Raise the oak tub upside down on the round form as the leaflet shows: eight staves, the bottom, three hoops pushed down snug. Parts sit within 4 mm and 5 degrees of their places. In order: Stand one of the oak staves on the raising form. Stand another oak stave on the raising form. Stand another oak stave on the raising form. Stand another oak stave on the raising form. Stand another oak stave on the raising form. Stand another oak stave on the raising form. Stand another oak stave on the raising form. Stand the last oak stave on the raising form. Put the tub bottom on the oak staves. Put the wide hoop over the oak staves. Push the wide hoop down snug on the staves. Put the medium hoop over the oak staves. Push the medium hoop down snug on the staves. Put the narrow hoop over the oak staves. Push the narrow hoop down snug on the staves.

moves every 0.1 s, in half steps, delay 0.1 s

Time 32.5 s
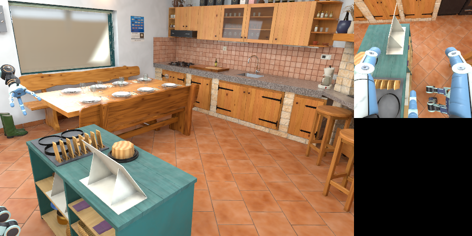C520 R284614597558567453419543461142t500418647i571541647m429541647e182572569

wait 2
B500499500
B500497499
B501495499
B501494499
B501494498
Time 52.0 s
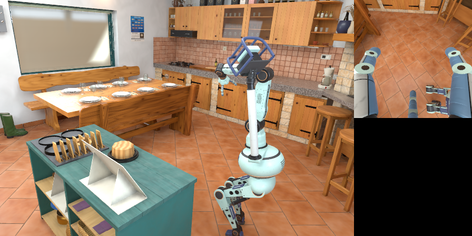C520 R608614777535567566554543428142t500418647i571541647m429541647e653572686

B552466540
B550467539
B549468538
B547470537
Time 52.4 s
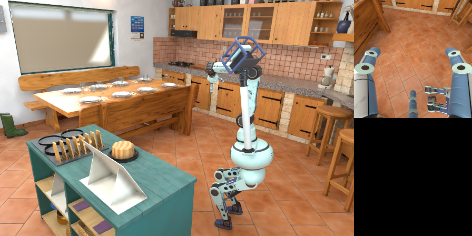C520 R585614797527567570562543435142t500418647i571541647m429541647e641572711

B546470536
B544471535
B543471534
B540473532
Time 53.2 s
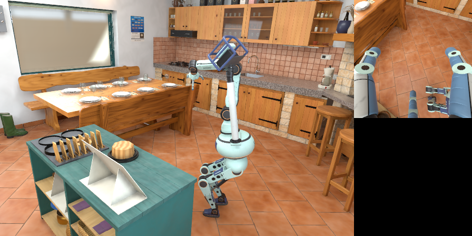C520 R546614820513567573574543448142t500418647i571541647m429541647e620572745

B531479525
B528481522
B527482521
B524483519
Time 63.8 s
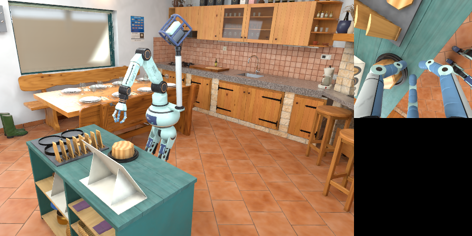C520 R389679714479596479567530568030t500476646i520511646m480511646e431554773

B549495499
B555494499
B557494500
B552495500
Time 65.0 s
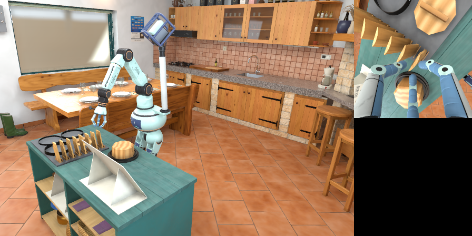C520 R357679688479596479567529568030t500476646i520511646m480511646e401554748

hold
hold
hold
hold
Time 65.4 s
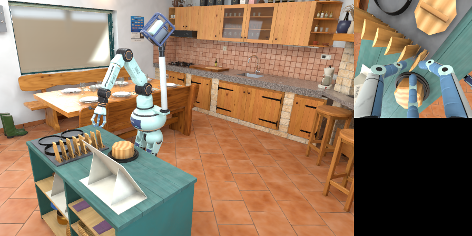C520 R356679688479596479567529568030t500476646i520511646m480511646e401554748

R502508500
R504518500
R506530500
R506538500502500498500t500506500i495497500m505497500
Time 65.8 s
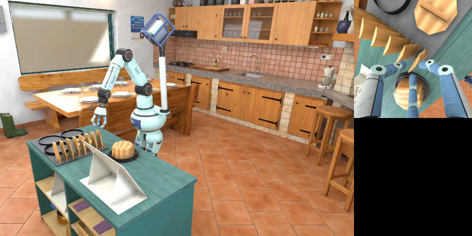C520 R357682688479596480567529568030t500476646i520511646m480511646e400555746

R506542500t500512500i490494500m510494500
R504540500500500498500t500512500i490494500m510494500
R504532500t500502499i496498498m504498498
R502522500t500507496i492495495m509495495
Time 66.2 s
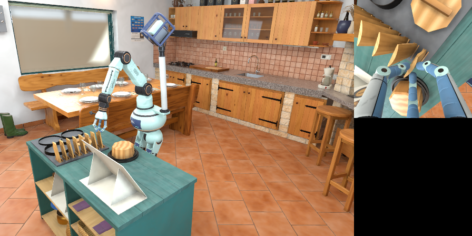C520 R358691688481596480567527569013t500484648i512508647m488508647e397559742

R500514500t500514492i487491491m513491491
Rt500516492i484490490m516490490
hold
hold
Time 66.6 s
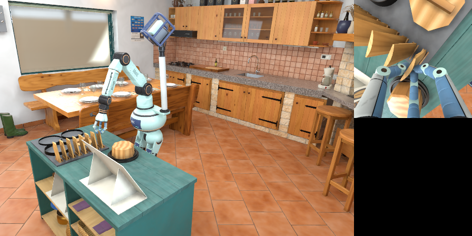C520 R358693688481596480567527569007t500484646i506507643m494507644e397560741

hold
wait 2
R506496506
R514490514
R522480522500502500500
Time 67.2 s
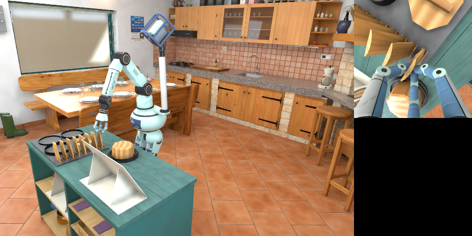C520 R360692689481596480567527569006t500485646i506507643m494507643e398559742

R530468526500504500500
R534458514496512496500
R534454494492526492500
R538454468486548486500
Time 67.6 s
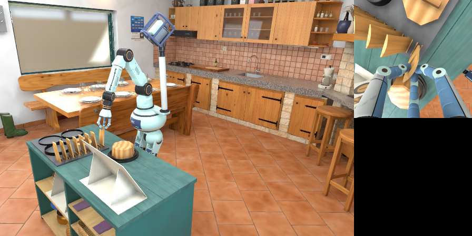C520 R367683692482596479575527560005t500486645i506507643m494507643e404552748

R545456445482566480500
R549458435480574476500
R549460431480578474500
R549460431480578470500
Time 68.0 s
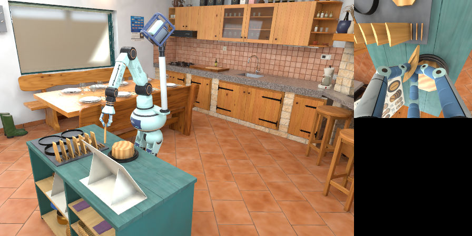C520 R377674679485595474598518509005t500486645i506507643m494507643e410550749

R549462431480580470500
R549466431484580470500
R551472429492580468500
R551480429502580470500
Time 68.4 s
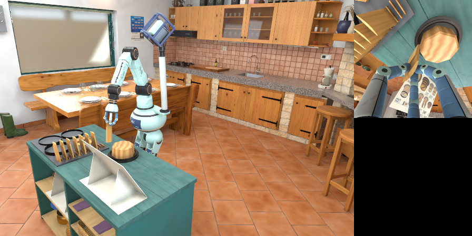C520 R388666663491595471586493450005t500486645i506507643m494507643e414551745

R547490429510580472500
R547496429516580476500
R547500429520582478500
R547500431520580482500
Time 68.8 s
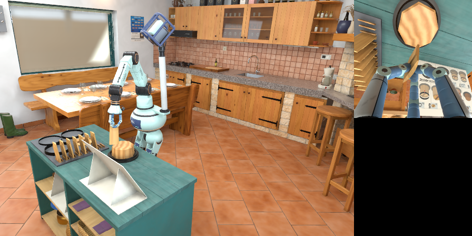C520 R397665650495599485547489412005t500486645i506507643m494507643e416558735

R543500434520574486500
R533500452516556492500
R520502470510536496500
R510500486504518498500
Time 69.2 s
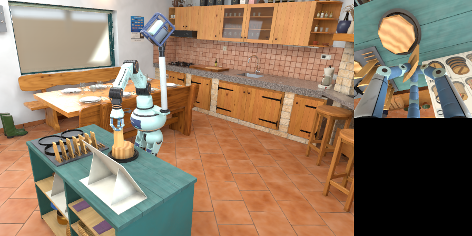C520 R406665637500600501496501400005t500486645i506507643m494507643e418574718

hold
R500498500498500500500
hold
hold
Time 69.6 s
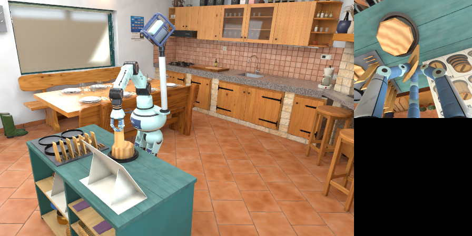C520 R407665637500600501494501400005t500486645i506507643m494507643e418574718

R500518500
R500540504502500502500
R498564506504502502500
R500578508504502502500
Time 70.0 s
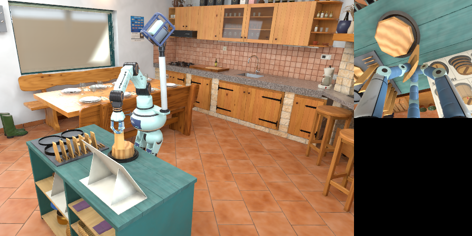C520 R407674638499600502493502400005t500486645i506507643m494507643e418577716

R500576508
R500564508
R500546506500500502500
R500530504
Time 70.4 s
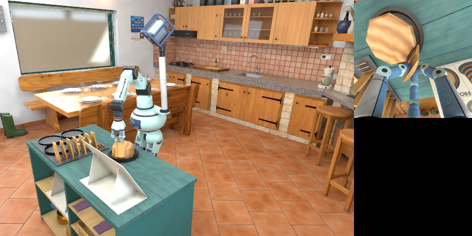C520 R406688639498600504493503400005t500486645i506507643m494507643e418583712

R500522504498500500500
R500514502
R500506500
hold
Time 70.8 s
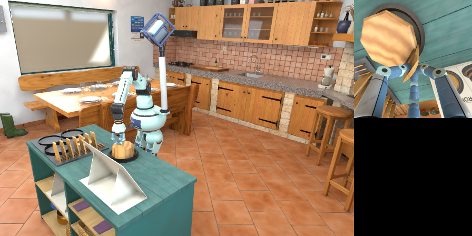C520 R407691640498600503493503400005t500486645i506507643m494507643e418584712

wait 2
Rt500507497i494495496m505495496
Rt500499500i499500500m501500500
Rt500498500i502501500m498501500
Rt500497500i503501500m497501500
hold
Ri501501500m499501500
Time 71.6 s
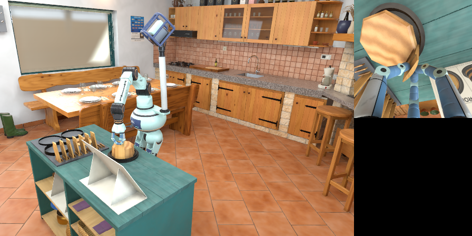C520 R407691640498600503493503400011t500483646i508508644m492508644e418584712

hold
hold
R500494500t500494500i507503501m492503501
R500484500i509503502m490503502
R498470502498500500500i510502502m490503502
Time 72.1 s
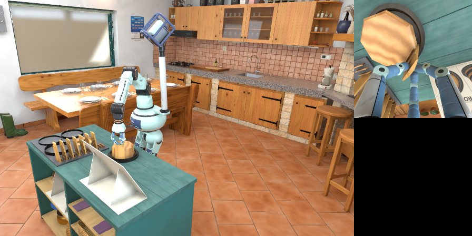C520 R406689640498600503493503400021t500479646i513510645m486510645e418583712

R494456506496502502500t500498501
R484454514492506502500i504501501m497501501
R468466524482512502500m498500501
R452482535474516504500
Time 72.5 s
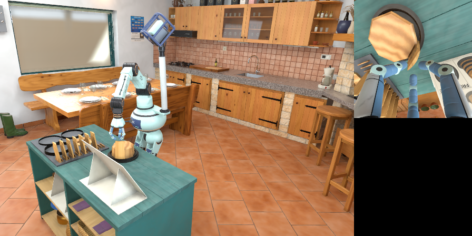C520 R403681642497600495488495401030t500477647i519512646m481512646e416573719

R439490543468520506500
R435494547468522504500
R429496551470524502500
R421498555478528502500
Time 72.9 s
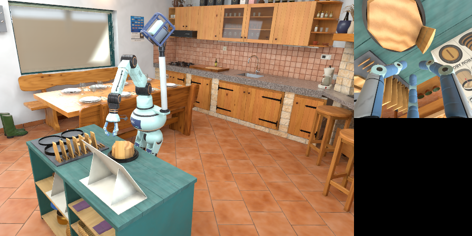C520 R388679652492596472473471408031t500477647i520512646m480512647e411561732

R411498561488532502500
R405498563496532502500
R401498565500534500500
R399502567502536500500
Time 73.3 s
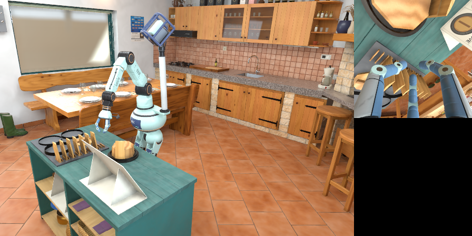C520 R370679664485594469455465418031t500477647i520512646m480512647e406558738

R403506565504536502500
R419508553502530502500
R444508537502520502500
R468506522502512502500
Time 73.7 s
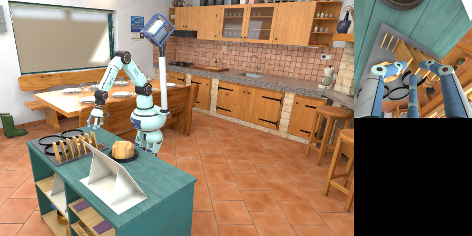C520 R350680678478594475435466432031t500477647i520512646m480512647e398558743

R486504508
hold
hold
hold
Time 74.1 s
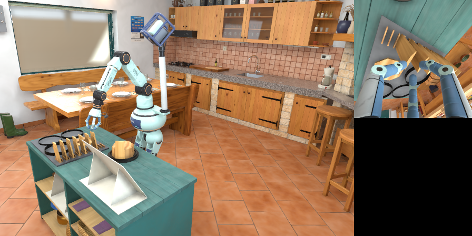C520 R348681679477594476434466433031t500477647i520512646m480512647e397559743

R500510498
R502522498t500506500i496497500m505497500
R502536500t500512500i491494500m510494500
R500546500t500512500i491494500m510494500
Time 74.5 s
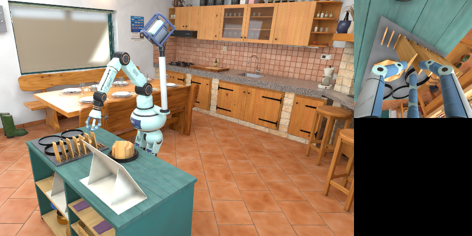C520 R348685678476594476434466433022t500482647i517510646m483510647e396561741

R500542500500502500500t500502499i498499499m503498499
R500530500t500507496i492495496m508495495
R500516500t500506496i494494496m506494495
Rt500506498m506494497
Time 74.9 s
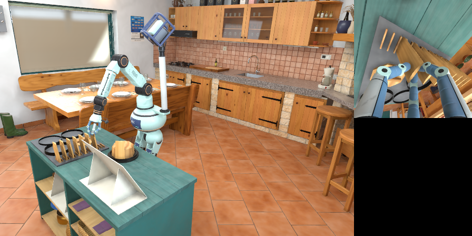C520 R348692678476594476434466433012t500486646i511509646m489509646e394564738

hold
hold
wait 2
R506500506
R514494514
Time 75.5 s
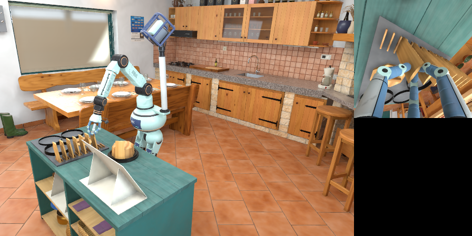C520 R348692679476594476434467433012t500486646i511509646m490509646e394564738

R524486524
R534478532500498502500
R536468528500492502500t500507497i496495497m504495497
R536462516502484502500t500508496i495495497m505495496
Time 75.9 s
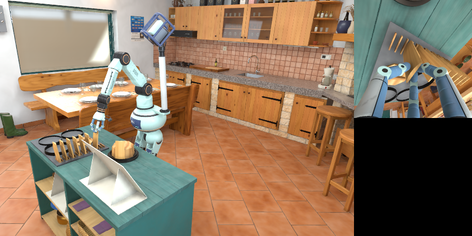C520 R355687685476594475436466432009t500485647i509507645m492507645e398558743

R538462496506466504500t500510496i495495497m506494496
R542468476510446508500t500511495i494494497
R546480465510432510500t500512495i494494496m506494496
R548486459510422512500t500512494i493493495m507493495
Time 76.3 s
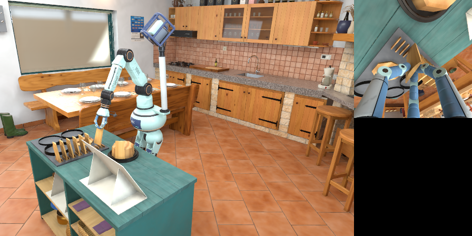C520 R365680681480594473468468411007t500486647i507507644m493507644e404554746

R546492459510420514500
R542496460514422514500t500514493i492492494m509491494
R538496464518420512500
R534498470522420512500t500515492i491491494m510490493
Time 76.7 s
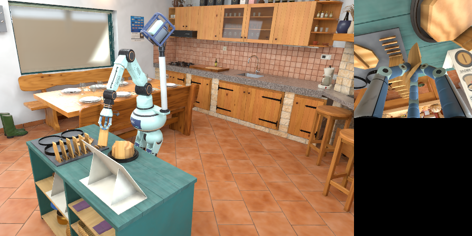C520 R374679672487595473528478407005t500486647i507507644m494506644e407555743

R528498472524420510500t500516491i490490493m510490492
R526500474526420508500
R526500474526418506500
R526500474522420504500
